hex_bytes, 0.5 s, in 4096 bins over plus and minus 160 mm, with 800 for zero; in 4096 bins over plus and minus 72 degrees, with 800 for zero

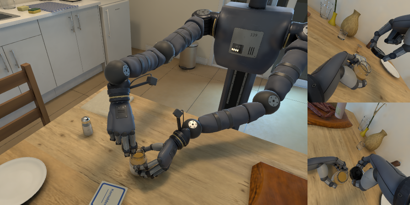R -70 480 452, 0 100 0, 18 0 -98, 42, tips 15 18 124, 23 76 125, 6 74 125, -10 43 56, -22 42 51. L -44 573 469, -94 34 1, 1 0 100, 54, tips 15 -10 124, 21 -77 126, 4 -80 125, -13 -78 121, -28 -76 109. Camera 625, 1 58 82, 100 -1 0

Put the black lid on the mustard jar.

8DD77F8DD7F580A7F2B8C8008008008008008008008008008008008008008008007FC7FD7FF800800800982800800800800800800800800800800800800800800800
